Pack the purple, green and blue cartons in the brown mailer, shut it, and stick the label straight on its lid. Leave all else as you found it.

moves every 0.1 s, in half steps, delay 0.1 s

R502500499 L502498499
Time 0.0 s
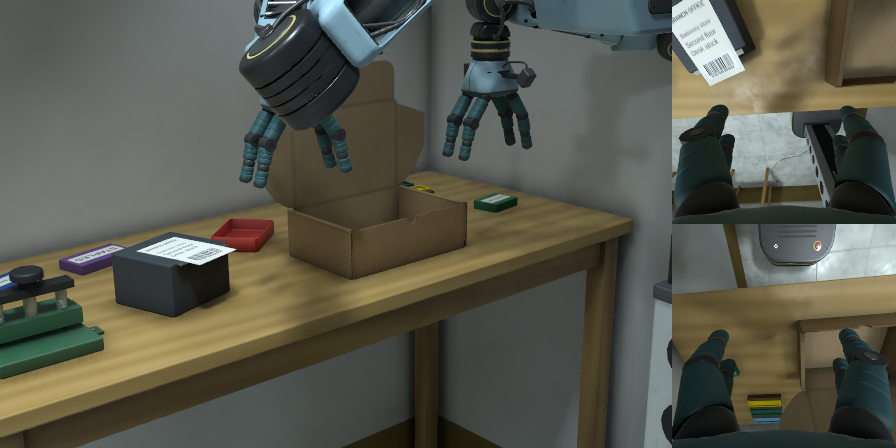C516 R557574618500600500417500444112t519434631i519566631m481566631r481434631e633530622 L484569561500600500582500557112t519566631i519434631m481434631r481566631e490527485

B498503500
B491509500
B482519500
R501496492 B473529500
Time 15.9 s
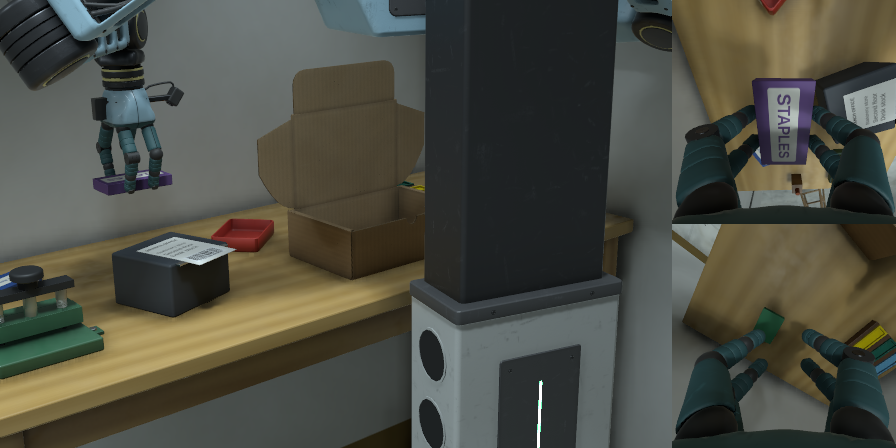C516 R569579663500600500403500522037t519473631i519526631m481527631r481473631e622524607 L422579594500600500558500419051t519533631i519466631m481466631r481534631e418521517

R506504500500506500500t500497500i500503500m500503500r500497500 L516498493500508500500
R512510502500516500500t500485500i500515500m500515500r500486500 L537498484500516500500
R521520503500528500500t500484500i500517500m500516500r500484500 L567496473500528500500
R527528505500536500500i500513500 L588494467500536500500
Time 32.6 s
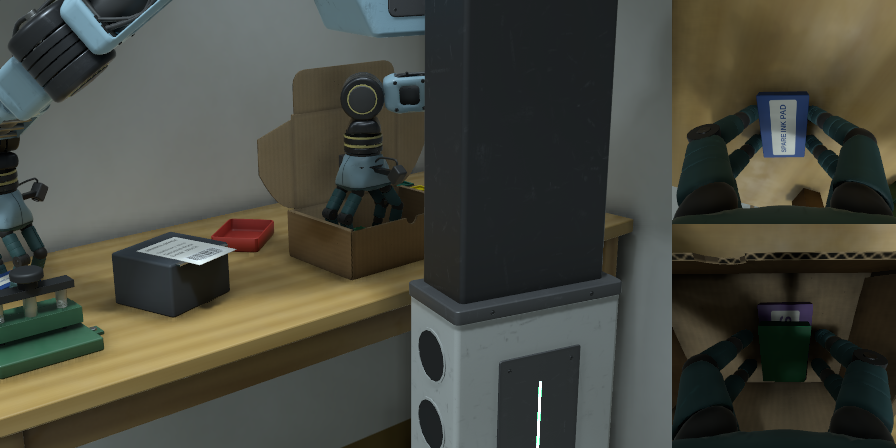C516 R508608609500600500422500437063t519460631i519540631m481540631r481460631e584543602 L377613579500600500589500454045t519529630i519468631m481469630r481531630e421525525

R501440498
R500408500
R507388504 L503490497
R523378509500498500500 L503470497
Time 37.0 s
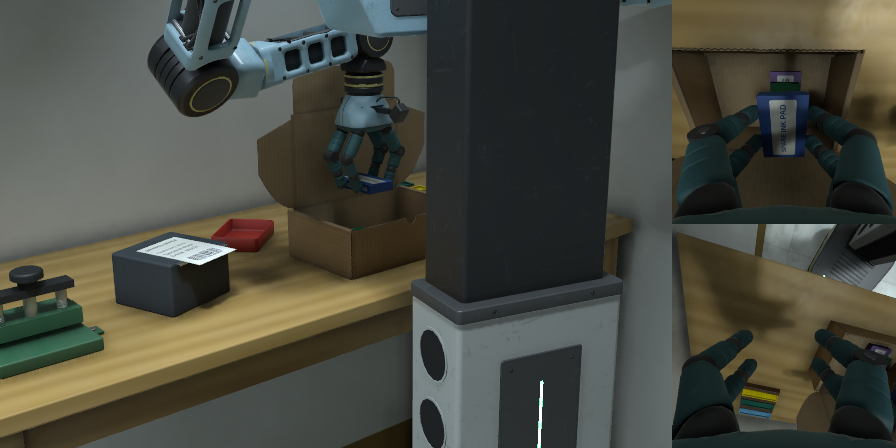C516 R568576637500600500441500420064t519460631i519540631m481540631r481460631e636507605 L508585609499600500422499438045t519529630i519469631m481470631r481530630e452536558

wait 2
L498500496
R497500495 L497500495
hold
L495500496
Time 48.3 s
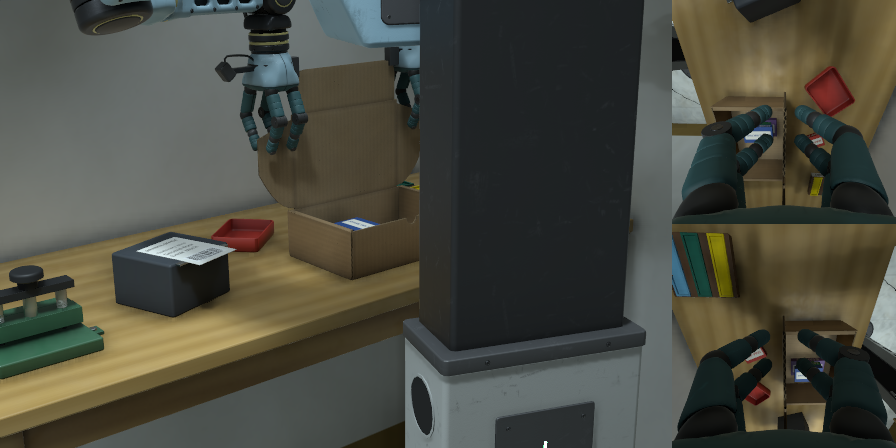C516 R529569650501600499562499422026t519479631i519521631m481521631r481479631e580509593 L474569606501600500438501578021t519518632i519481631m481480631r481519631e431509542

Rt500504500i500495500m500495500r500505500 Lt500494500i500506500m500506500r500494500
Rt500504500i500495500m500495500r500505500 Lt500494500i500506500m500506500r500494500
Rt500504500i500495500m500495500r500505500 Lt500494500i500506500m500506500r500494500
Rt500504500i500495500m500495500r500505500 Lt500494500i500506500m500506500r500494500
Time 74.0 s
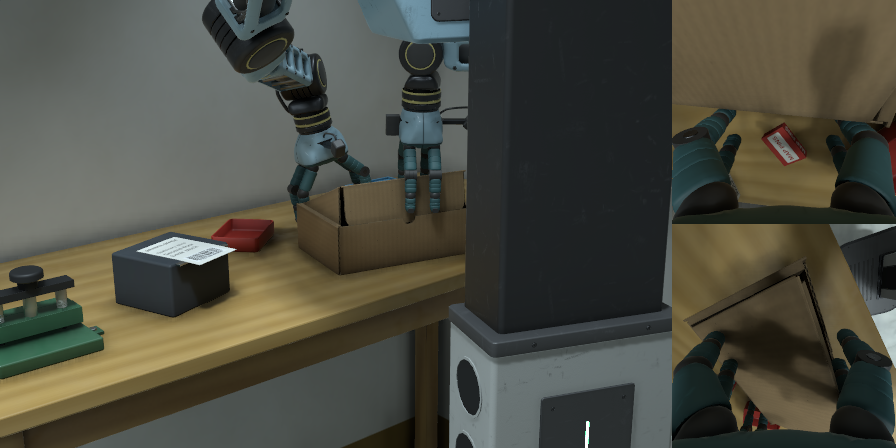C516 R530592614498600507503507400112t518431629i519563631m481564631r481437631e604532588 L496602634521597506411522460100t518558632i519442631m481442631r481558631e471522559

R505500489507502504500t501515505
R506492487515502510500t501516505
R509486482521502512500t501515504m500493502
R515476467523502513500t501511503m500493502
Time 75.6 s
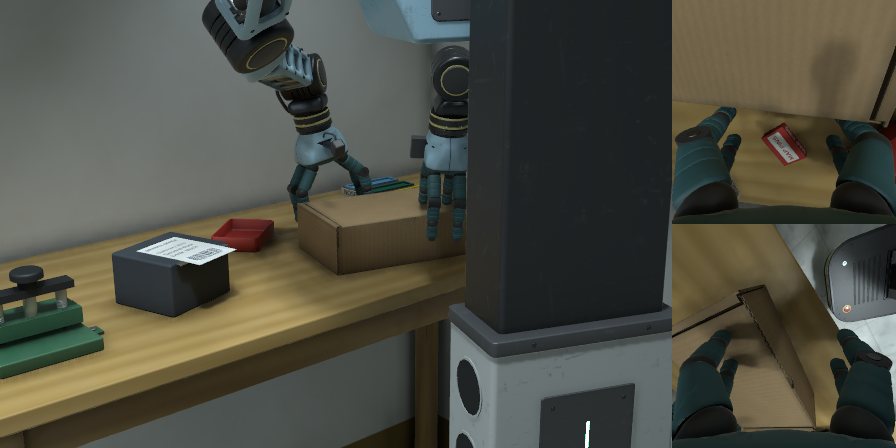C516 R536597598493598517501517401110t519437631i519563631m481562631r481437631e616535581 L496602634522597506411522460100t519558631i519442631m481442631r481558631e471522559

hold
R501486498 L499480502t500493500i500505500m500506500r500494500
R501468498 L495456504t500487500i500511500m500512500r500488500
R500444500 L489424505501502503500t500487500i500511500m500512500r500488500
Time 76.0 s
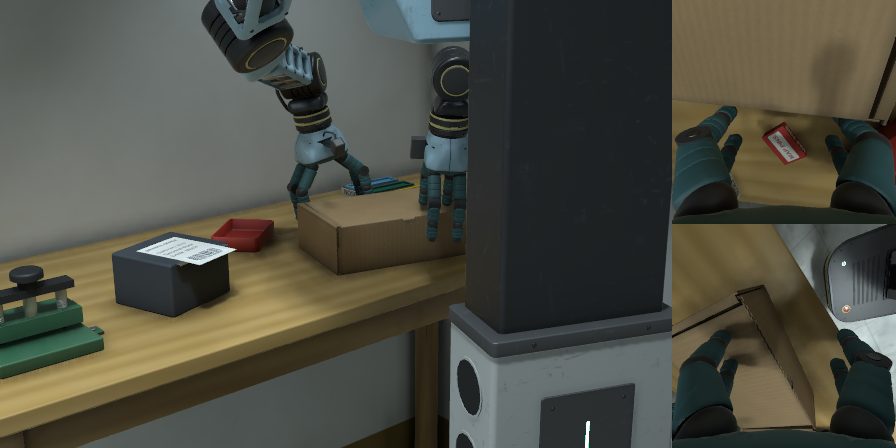C516 R537596598493598516501516401110t519437631i519563631m481562631r481437631e616535581 L496601634521597506411522460093t519554631i519444632m481445631r481555631e471522559

R498428499 L485406497502508508500t500488500i500511500m500511500r500488500
R498432499e501492510 L470412466505522525500t500488500i500511500m500511500r500488500
R499446497 L454434428507538541500t500488500i500511500m500512500r500488500e409484463
R499468497 L444460397509550552500t500495500i500511500m500512500r500488500
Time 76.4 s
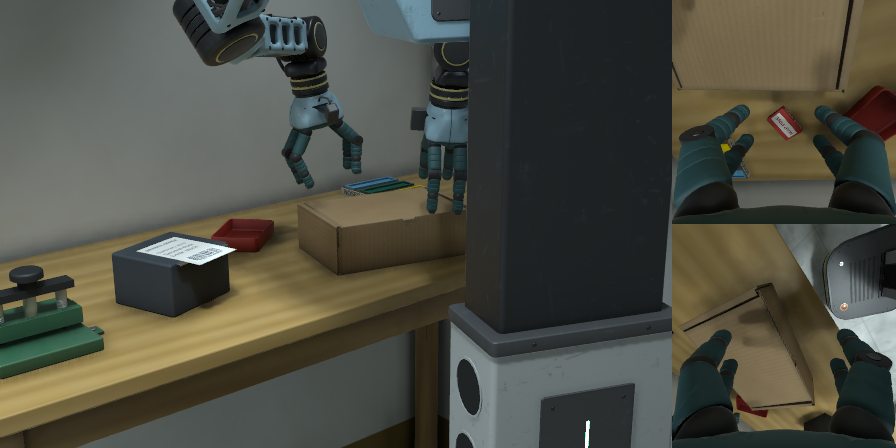C516 R537585599493598516501516401110t519437631i519563631m481562631r481437631e617533583 L492586632514599507407515467063t519537631i519458632m481458631r481540631e462520558

L441478383508554556500t500495500i500510500m500506500r500495500
L439488380509554559500i500505500m500505500r500495500
L439490380508554560500t500499500i500501500m500501500r500499500
L439490380509556562500t500495499i500507498m500509498r500491498
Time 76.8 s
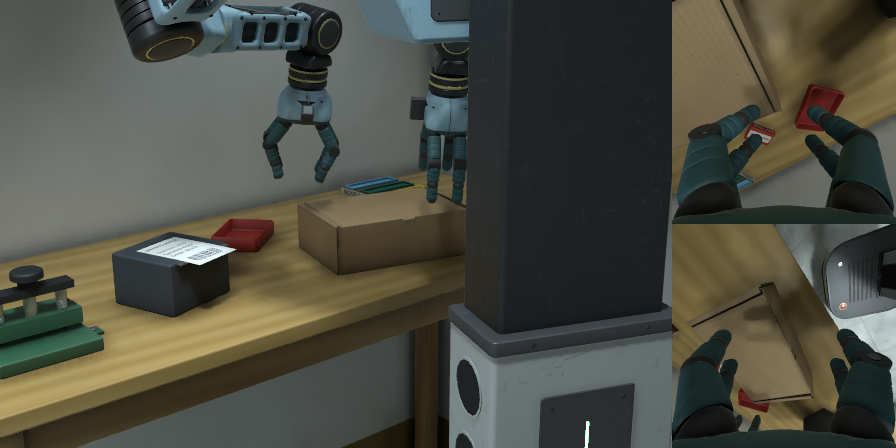C516 R536583598493598516501516401110t519437631i519563631m481562631r481437631e616533584 L481582614483597515401484497048t519531631i519467632m481467631r481532631e445518548

L439490380509556562500t500499500i500502500m500501500r500499500
L439492380509556562500t500495500i500509499m500508499r500492499
L439492380508554560500t500501500i500499500m500499500r500502500
L441492383507552558500t500501500m500499500r500502500
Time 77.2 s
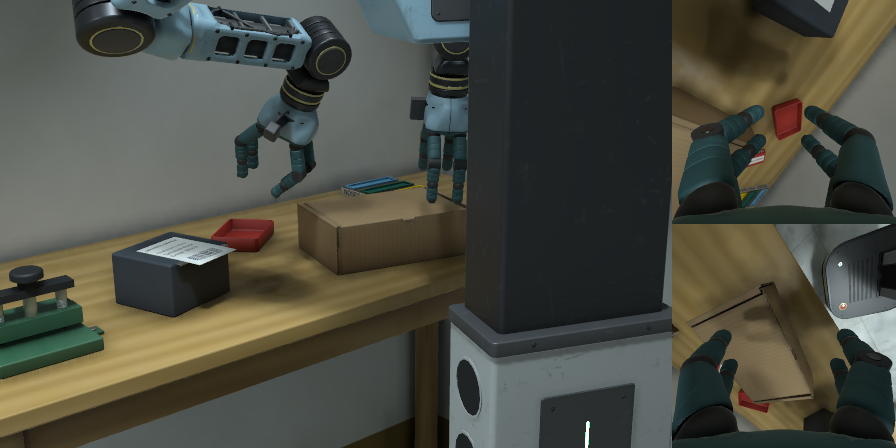C516 R536583598493598516501516401110t519437631i519563631m481562631r481437631e616533584 L470580594457585531418449526039t519528631i519473631m481473631r481527631e434514536

L445492391508548553500
L458494412507538543500
L470496434505528532500
L484498463503516521500
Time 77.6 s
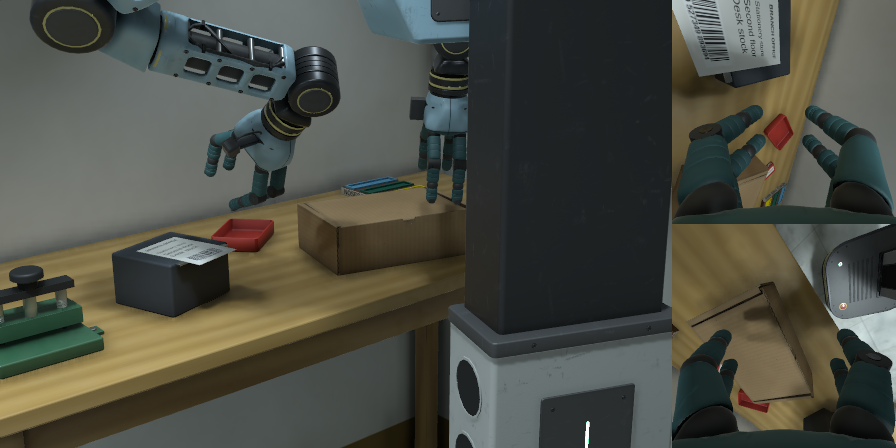C516 R536583598493598516501516401110t519437631i519563631m481562631r481437631e616533584 L460578577445568548446427541043t519530631i519470631m481471631r481530631e426511523

hold
L499500494
hold
hold
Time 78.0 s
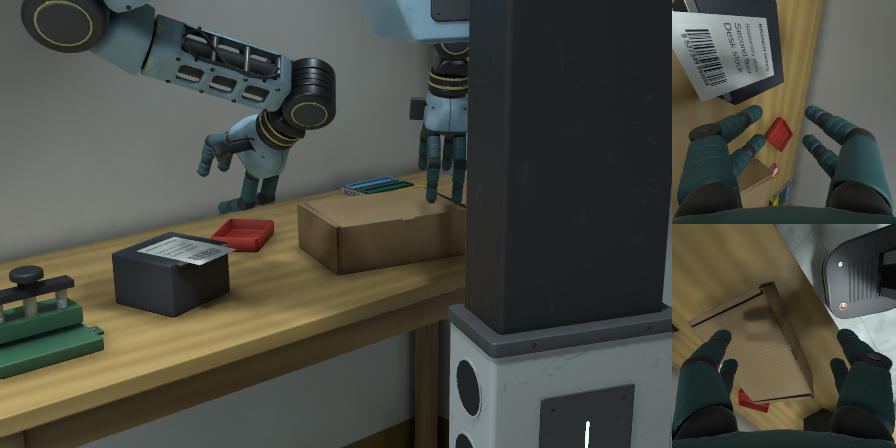C516 R536583598493598516501516401110t519437631i519563631m481562631r481437631e616533584 L459578574443564552453423543043t519530631i519470631m481471631r481530631e425511520

B499499501
B493494511
B482485529
B471477546
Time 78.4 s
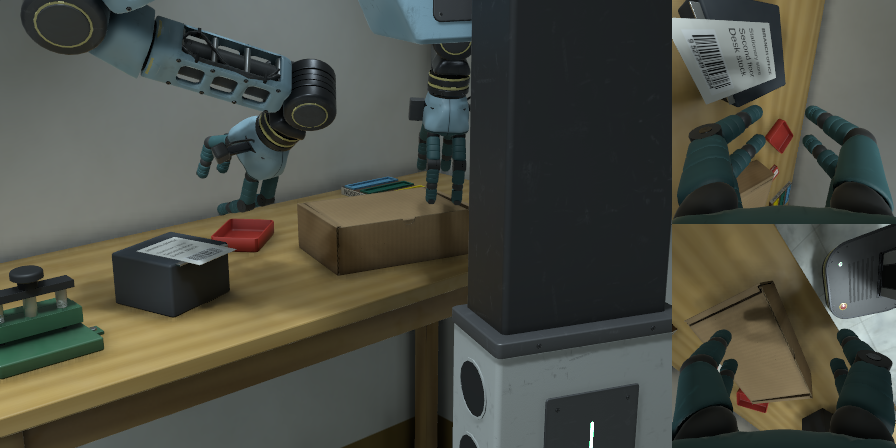C516 R536583597493599516503516401110t519437631i519563631m481562631r481437631e616533584 L459578571442564550452423542044t519530631i519470631m481471631r481530631e426511519

B467473551
B471477544
B482485528
L493504510499500499500
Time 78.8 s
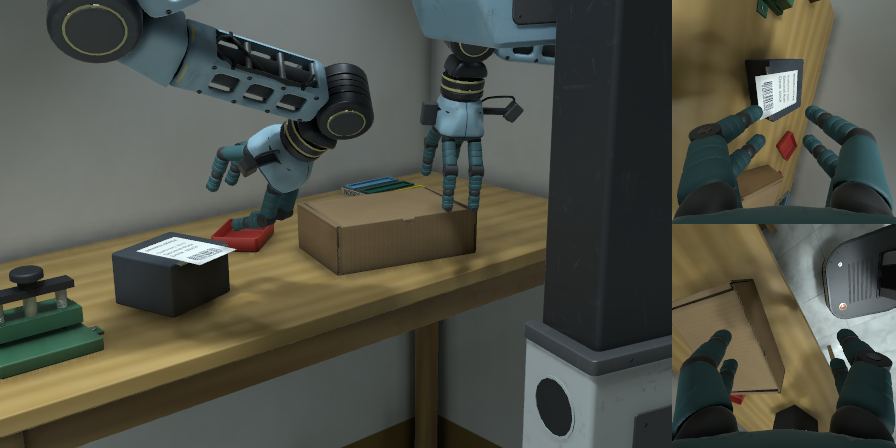C516 R539582585490598515516517403110t519437631i519563631m481562631r481437631e619533584 L466577548436563543447423535044t519530631i519470631m481471631r481530631e439511494

hold
hold
hold
hold
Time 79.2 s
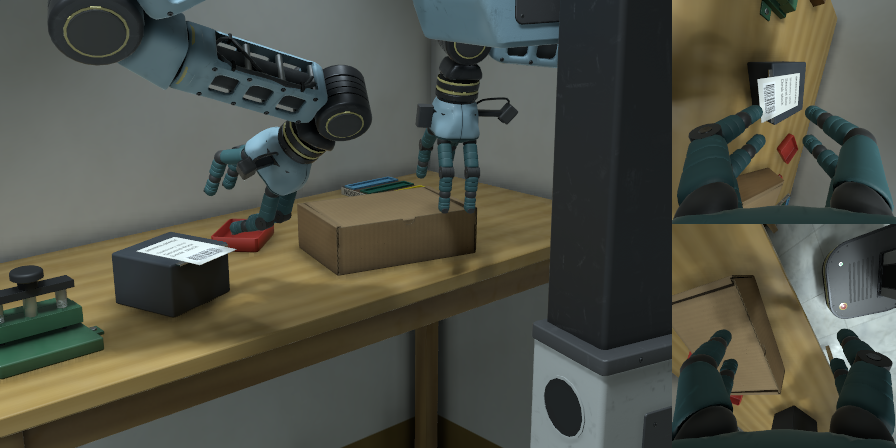C516 R537583587491599514517516403110t519437631i519563631m481562631r481437631e619533584 L464578550436565542446424536044t519530631i519470631m481471631r481530631e440511491

hold
hold
hold
hold
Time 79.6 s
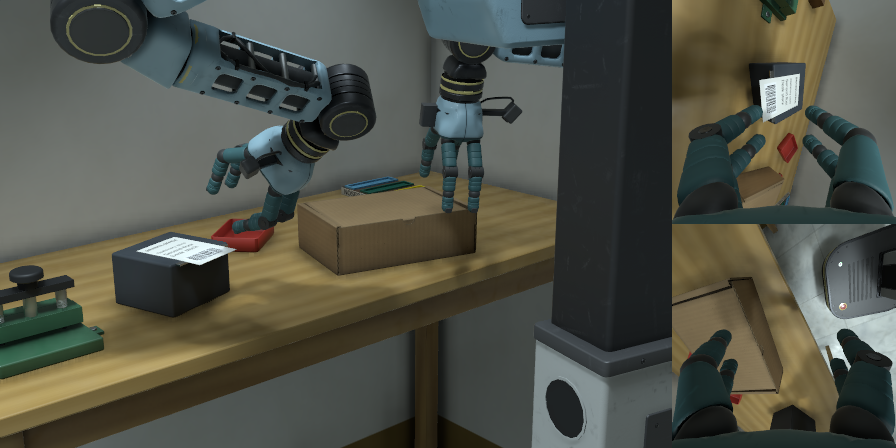C516 R538583585491598515517516403110t519437631i519563631m481562631r481437631e619533584 L465577549436564542446423535044t519530631i519470631m481471631r481530631e440511491

hold
hold
hold
R508498518499498499500t500511500i500488500m500488500r500512500 L501512499
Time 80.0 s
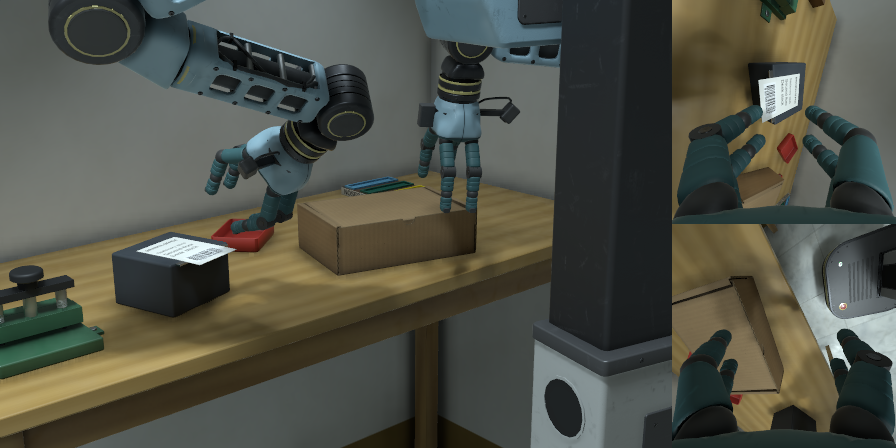C516 R538583586491598515517516403110t519437631i519563631m481562631r481437631e619533584 L465578549436564542446423535044t519530631i519470631m481471631r481530631e440511491

R513496542497494497500 L500530500
R520494576496490496500t500510500i500488500m500488500r500511500 L499550499
R528492599494488495500t500510500i500489500m500489500r500511500 L500560497
R531488619494486495500t500511500i500488500m500488500r500511500 L501556496
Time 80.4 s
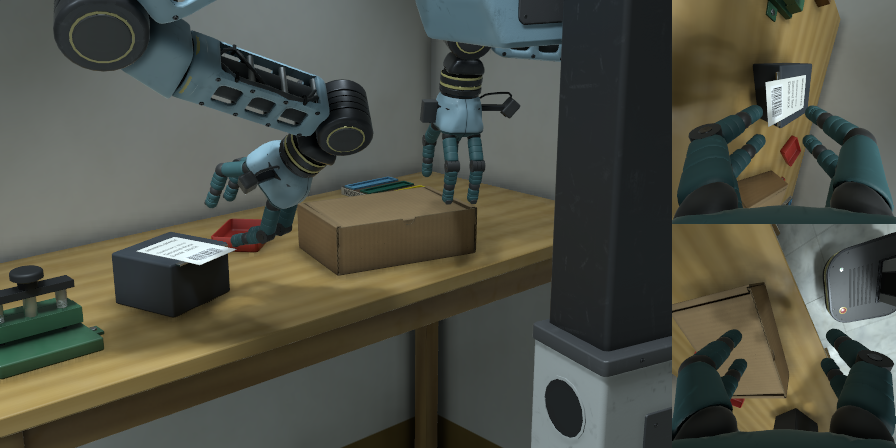C516 R540582594492599512521514403086t519449632i519551631m481550631r481449631e620531586 L465583549436564542446423535044t519530631i519470631m481471631r481530631e441512492

R536488626494484495500t500510500i500489500m500488500r500511500 L501544496
R536488629494482495500t500510500i500489500m500489500r500511500 L501526496
R536488629493484493500t500511500i500489500m500488500r500511500
R532488625493484493500t500511500i500488500m500488500r500512500
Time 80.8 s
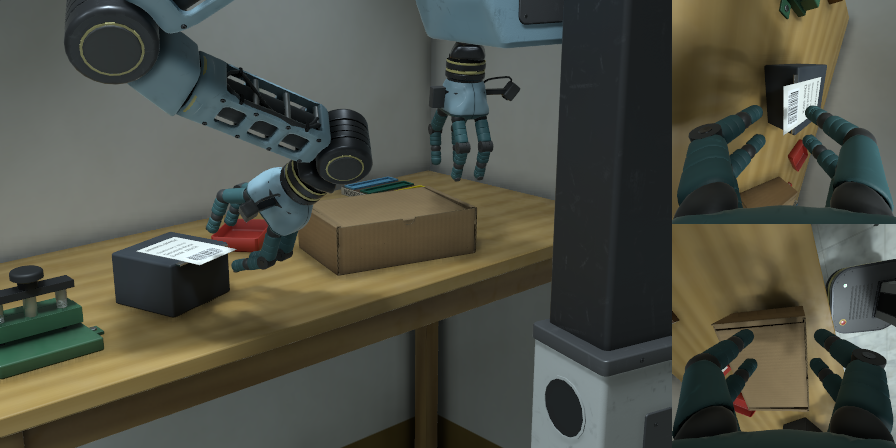C516 R545581616495600507531509405059t519462632i519538631m481537631r481462631e622525591 L464591549436564542446423535044t519530631i519470631m481471631r481530631e443516493

R531488616495486493500t500512500i500488500m500488500r500512500
R525490594497488494500t500513500i500488500m500488500r500512500
R520492567498492496500t500513500i500487500m500487500r500513500
R511494535t500514500i500487500m500487500r500513500
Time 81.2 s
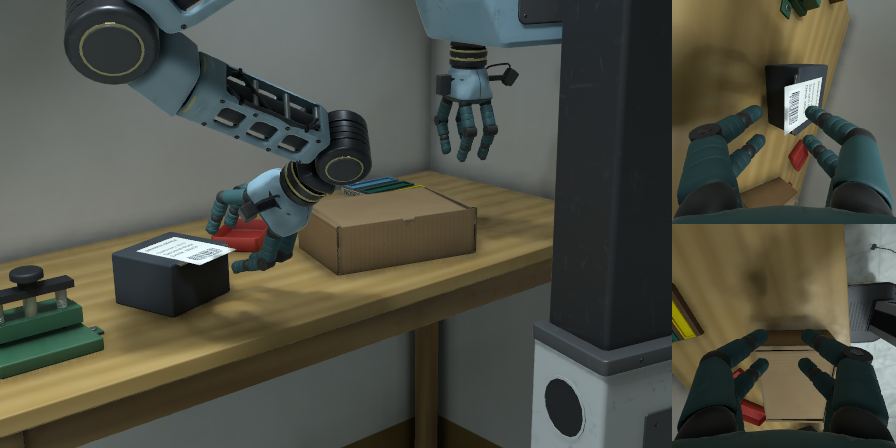C516 R550579635498600503539503408030t519478632i519524631m481522631r481476632e619519595 L464591549436564542446423535044t519530631i519470631m481471631r481530631e443516493

R505496513t500507500i500489500m500494500r500512500
Rt500505499i500494499m500494499r500506499
Rt500504499i500497499m500496499r500503499
R501500499t500507498i500493497m500491497r500507497
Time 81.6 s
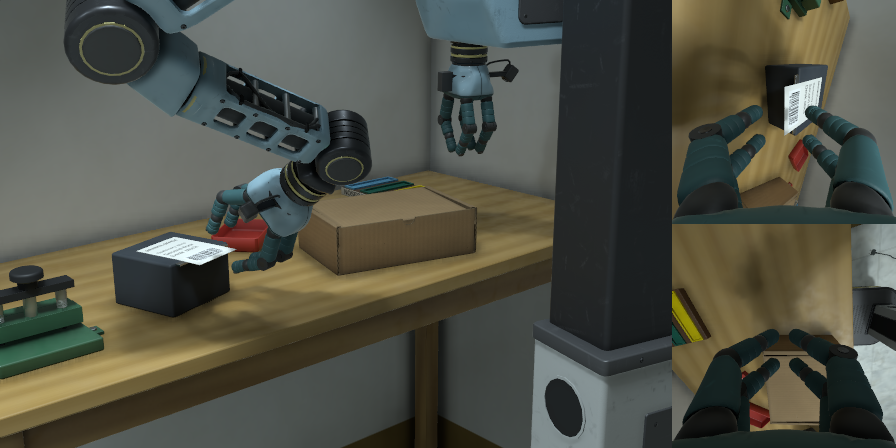C516 R551578638499600503540503408008t519488631i519513631m481513631r481488631e617518596 L464591549436564542446423535044t519530631i519470631m481471631r481530631e443516493

R501500499500498500500t500502499i500497499m500497499r500503499
Rt500498501i500500501m500500501r500500501
Rt500497501 L497504503t500495500i500505500m500504500r500496500
Ri500501501m500502501 L489512509
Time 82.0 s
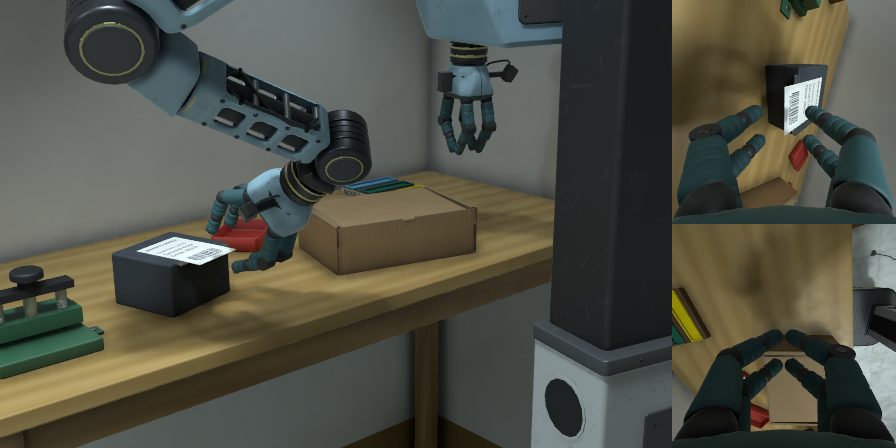C516 R551579639499600503541503409003t519490631i519510631m481509630r481490631e617518596 L464591549436564542446423535043t519529631i519470631m481471631r481530631e443516493

L478520515m500504500r500496500
L467524521t500496500i500504500m500504500r500496500
L465522523t500496500i500504500m500504500r500496500
L468514520t500496500i500504500m500504500r500496500
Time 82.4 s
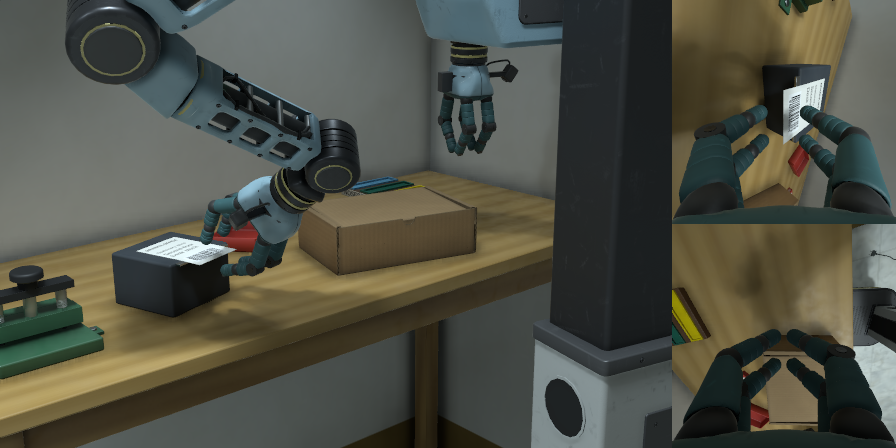C516 R551579638499600503541503409005t519490631i519511631m481510631r481489631e617518596 L460594552436564542446423535032t519523631i519475631m481476631r481525631e443516494

L476506514t500496500i500504500m500504500r500496500
Lt500496500i500504500m500504500r500496500
L496500502t500496500i500504500m500504500r500496500
Lt500496500i500504500m500504500r500496500
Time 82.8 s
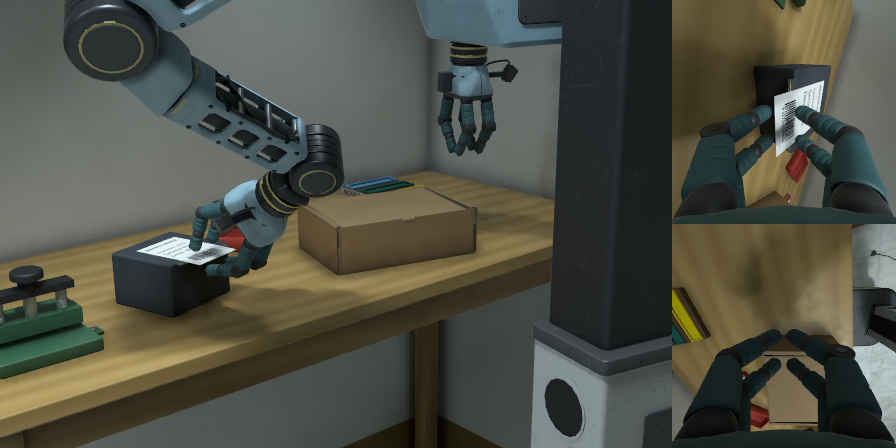C516 R551579638499600503541503409005t519490631i519511631m481510631r481489631e617518596 L456596554436564542446423535022t519518631i519480631m481480631r481520631e443515494

Lt500496500i500504500m500504500r500496500
Lt500496500i500504500m500504500r500496500
Lt500496500i500499500m500504500r500496500
Lt500496500m500504500r500496500
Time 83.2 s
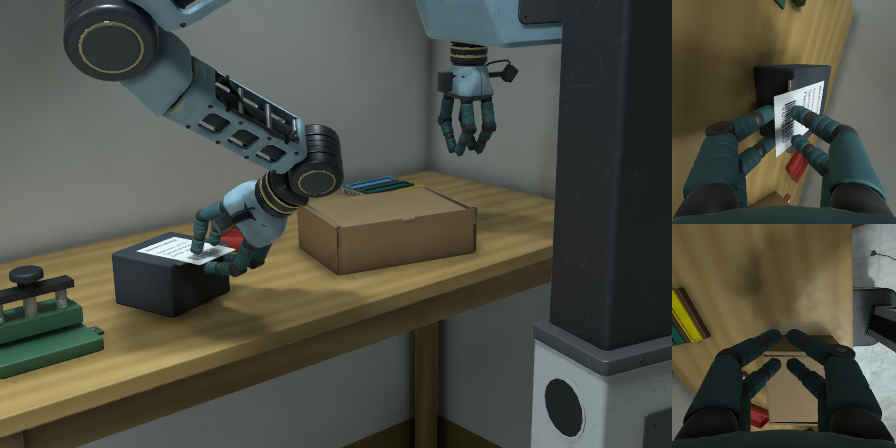C516 R551579638499600503541503409005t519490631i519511631m481510631r481489631e617518596 L456596554436564542446423535013t519513631i519484631m481485631r481516631e443515494

Lt500496500m500504500r500496500
Lt500496500m500504500r500496500
Lt500496500m500504500r500496500
Lt500496500m500504500r500496500
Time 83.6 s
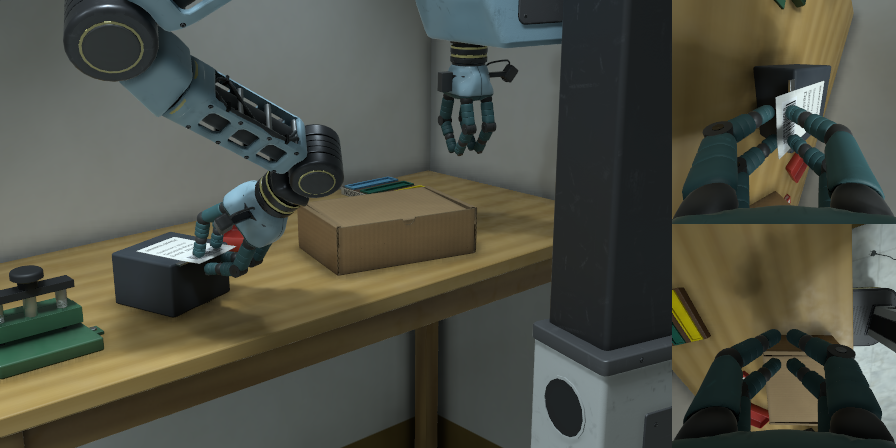C516 R551579638499600503541503409005t519490631i519511631m481510631r481489631e617518596 L456596554436564542446423535010t519509631i519482631m481489631r481511631e443515494

L504490496t500500501m500504500r500496500
L510476493t500499500m500501500r500501500
L519452488t500495497i500508497m500508496r500494497
L528428482t500490495i500515495m500514493r500487494e487476491
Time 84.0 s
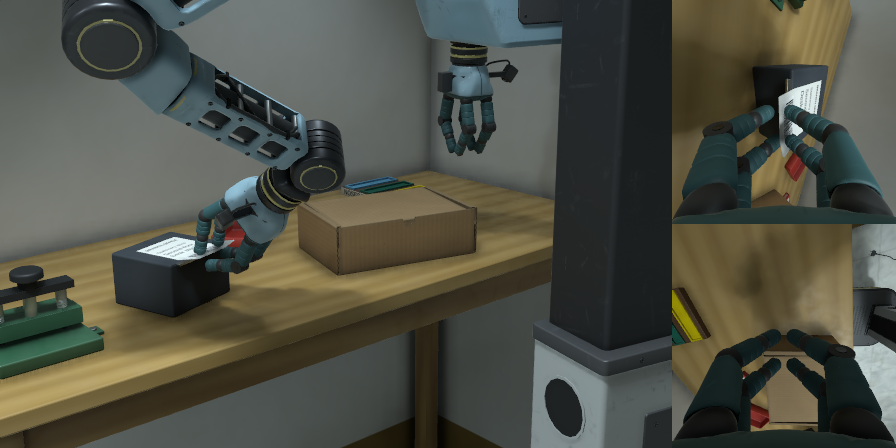C516 R551579639499600503541503409005t519490631i519511631m481510631r481489631e617518596 L457594554436564542446423535009t519507631i519482631m481491631r481509631e443515493

L535408480t500487494i500519493m500518491r500482491e485470489
L542392481501502501500e486468492
L552400502503506503500t500495498i500509497m500515493r500487494
L568424533503512503500t500499499i500503499m500508496r500494497
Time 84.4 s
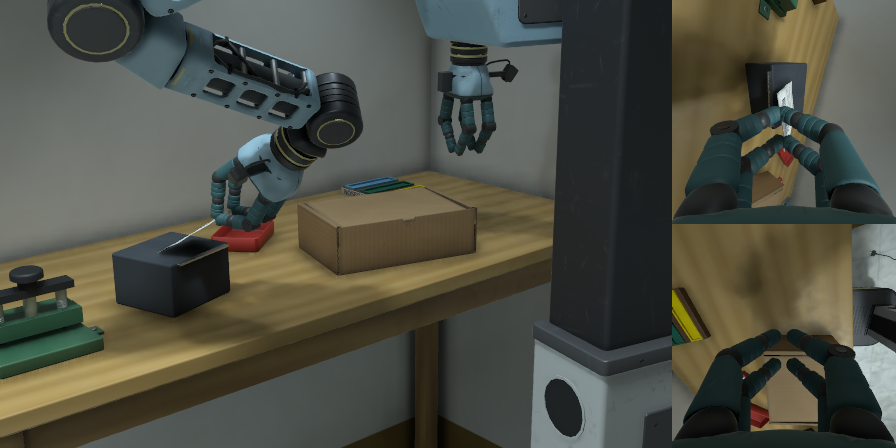C516 R551578638499600503541503409005t519490631i519511631m481510631r481489631e617518596 L463578551436565542446424536000t519500628i519491628m481494630r481504628e440510491

L579454565504520504500t500501500i500501500m500505498r500501501
L587480583504524504500t500498500m500507497r500499501
L584494589504526504500
L562500563503518503500
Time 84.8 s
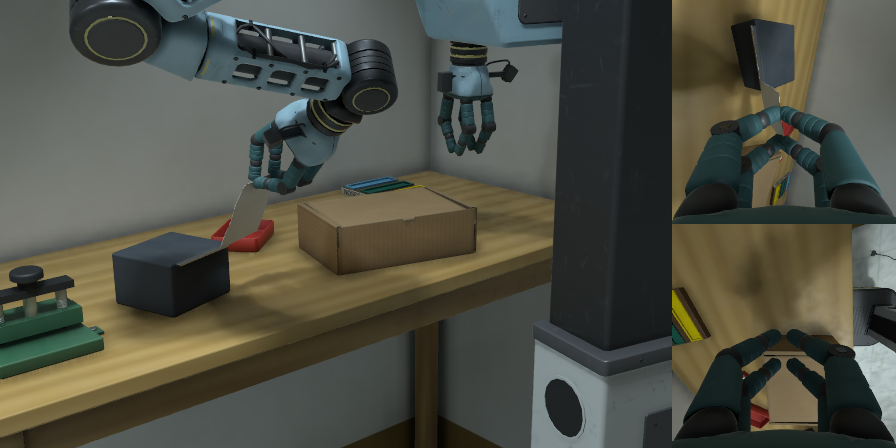C516 R551579639499600503541503409005t519490631i519511631m481510631r481489631e617518596 L476570562440562551452422540000t519501629i519491629m481494631r481501628e443512500

Li500502500m500507497r500498500
Lt500498499i500503499m500508496
hold
Lr500497499
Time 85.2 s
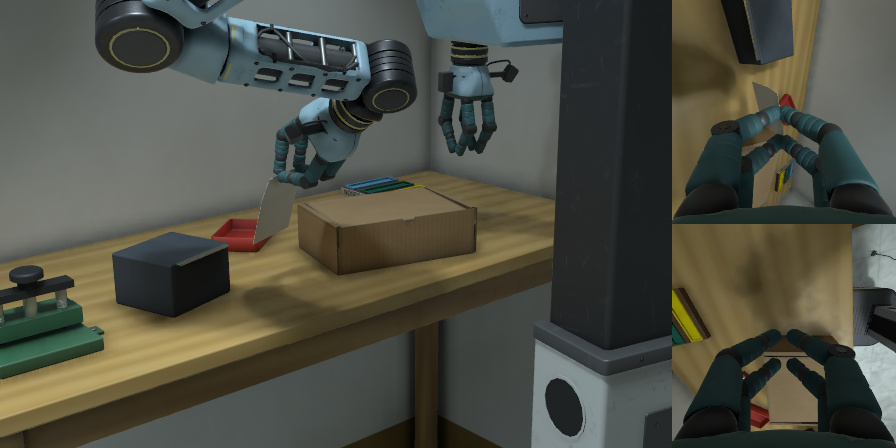C516 R551579639499600503541503409005t519490631i519511631m481510631r481489631e617518596 L482570568443561555455421542000t519500629i519491629m481495631r481502629e447515508

L506496505500502500500i500503499
L513492515499504501500r500495498
L522486526499508501500t500497499i500505498m500510496r500493497
L528484534499510501500t500496498i500507497m500511495r500492496
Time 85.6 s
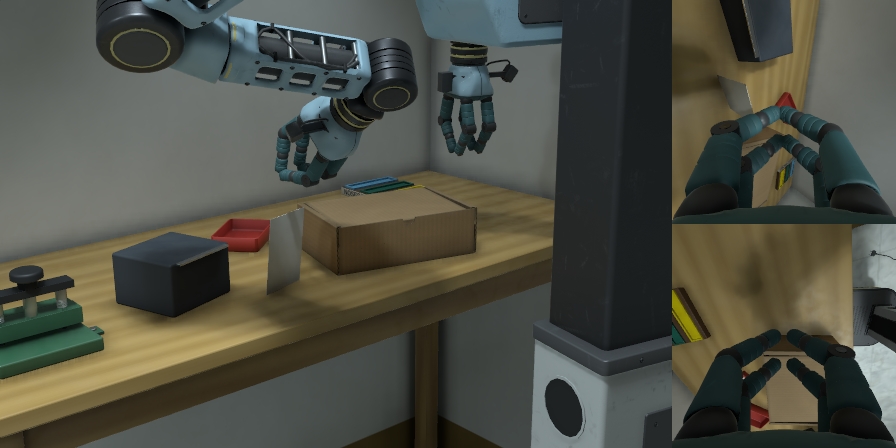C516 R551579638499600503541503409005t519490631i519511631m481510631r481489631e617518596 L483570570443561555456421543000t519501630i519490630m481494631r481504630e447515509

L534482543500514503500t500495497i500509496m500513494r500490495
L537482548500514503500t500494497i500510496m500515493r500489495
L540482551499516504500t500493497i500511495m500516492r500488494
L542486552497516503500t500496499i500506498m500511495r500493497
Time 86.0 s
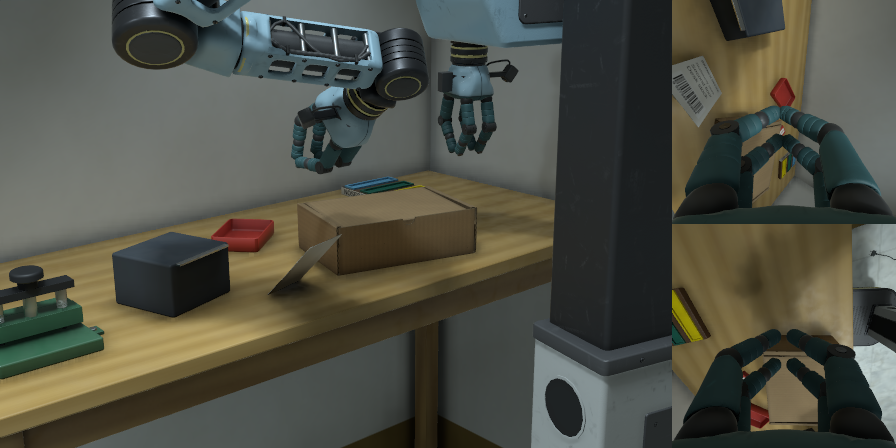C516 R551579638499600503541503409005t519490631i519511631m481510631r481489631e617518596 L489567577447561559461421546000t519501630i519490630m481493631r481504630e450515515

L542492552497516503500t500501500i500501500m500505498r500498499
L542496552499518501500i500500499
L542498552499518501500i500501499
L542498552499518501500t500498499i500502499m500505497r500497498
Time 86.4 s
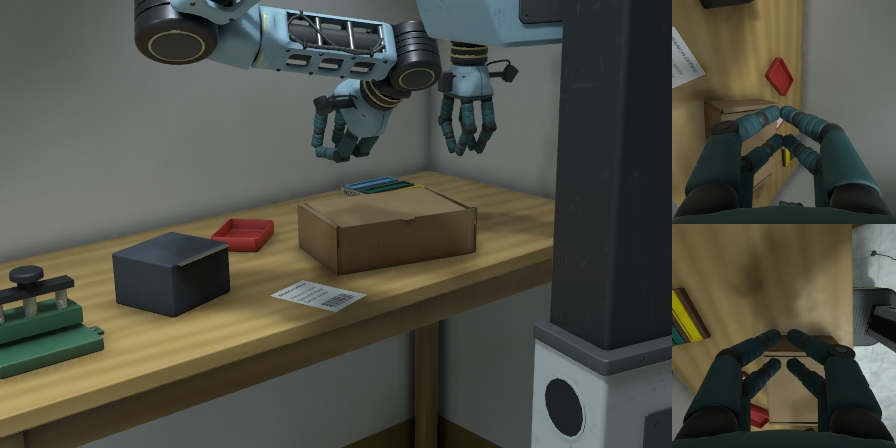C516 R551579639499600503541503409005t519490631i519511631m481510631r481489631e617518596 L496566587452561563467421552000t519503630i519489630m481493631r481506631e454515522

L542498552499516501500t500494497i500510496m500512493r500490494
L542498552497518503500t500489494i500516492m500519489r500483490
L542500552499518504500t500494497i500510496m500512493r500490494
L540500554500518503500t500500501i500500501m500503498r500499499
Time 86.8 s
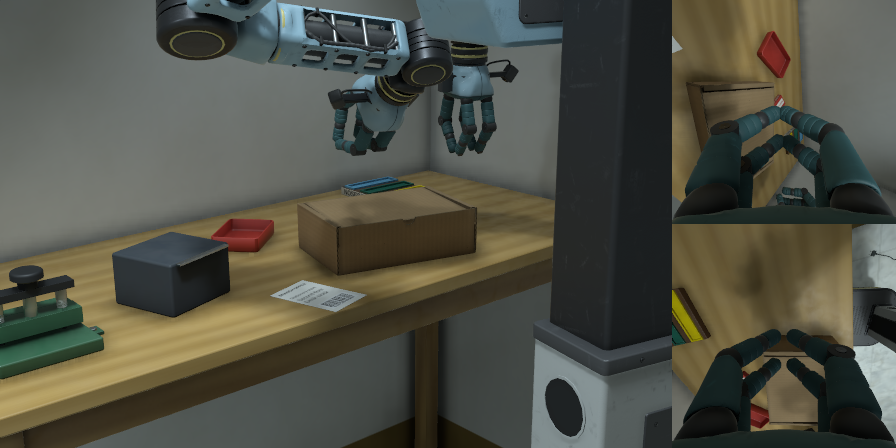C516 R551579639499600503541503409005t519490631i519511631m481510631r481489631e617518596 L504566597457561566474421556000t519501629i519490629m481494630r481505629e459515528

L542500552499516501500t500501500i500499500
L542498552499516501500m500502499r500499500
L539498549499516501500i500501499
L534498545499516501500t500496499i500506498m500507497r500494498
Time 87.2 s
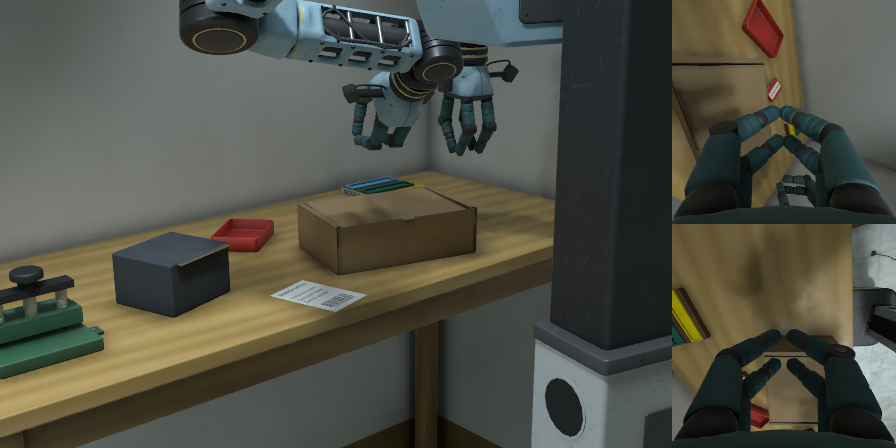C516 R551579639499600503541503409005t519490631i519511631m481510631r481489631e617518596 L511566607463561570481421559000t519503630i519488630m481493630r481507630e465514533

L528500534499512501500t500492496i500513494m500514492r500487493
L522500526499510501500t500490495i500515493m500516491r500485491
L513498515t500498499i500504498m500506497r500495497
Lt500501500i500499500m500501499r500500499
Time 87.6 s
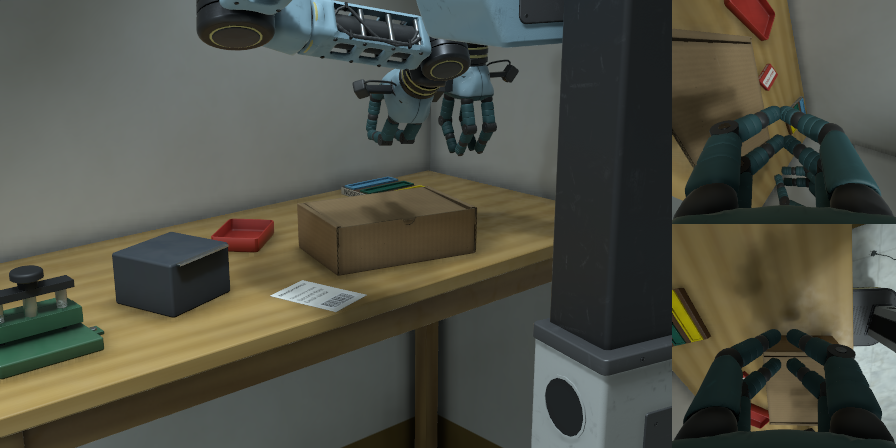C516 R551579639499600503541503409005t519490631i519511631m481510631r481489631e617518596 L516566613467562571486422561000t519501629i519490629m481494630r481505629e469514537

hold
L500500497
Lt500497499i500505498m500506497r500495498
Lt500504502i500496502m500494502r500506502
Lt500503502i500500502m500497502r500504502 B497498507
Lr500503502 B492493523
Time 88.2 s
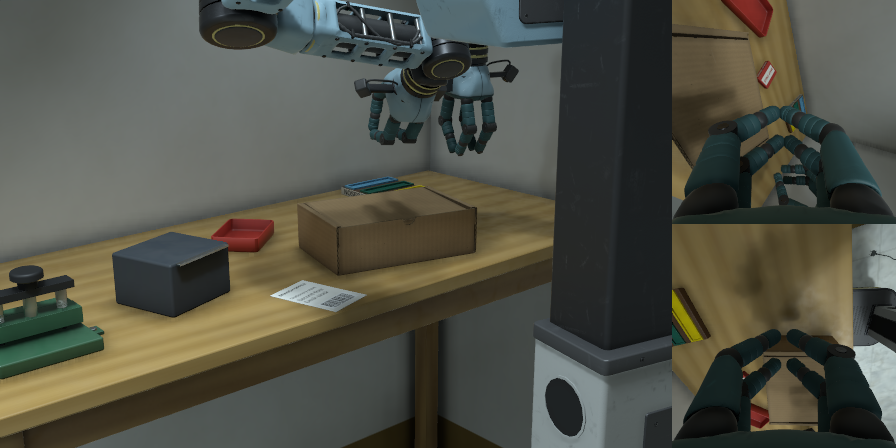C516 R551579639499600503541503409005t519490631i519511631m481510631r481489631e617518596 L517566614467562572486422561000t519503630i519488630m481493630r481507629e470513538

Li500503501m500501501r500500501 B486487541
Lt500499500i500504500m500503500r500498500 B482483553
Li500505500m500503500r500497500 B481484553
Li500505500m500503500r500501500 B485487542
